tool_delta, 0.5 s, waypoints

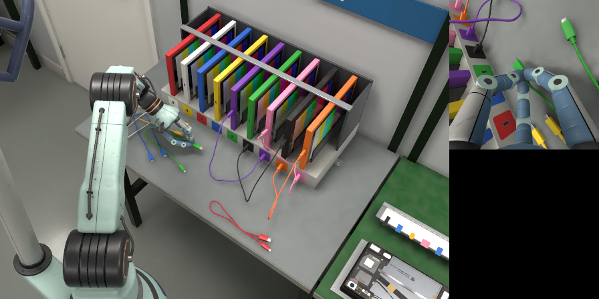R -123 1156 940, 66 68 -31, -62 73 29, 0, tips 0 -7 146, 7 3 147, -7 3 147. Base. Camera 1205, -1 79 62, 100 1 0

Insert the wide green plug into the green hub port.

R504489494509495483500t500504497i490496495m509496495
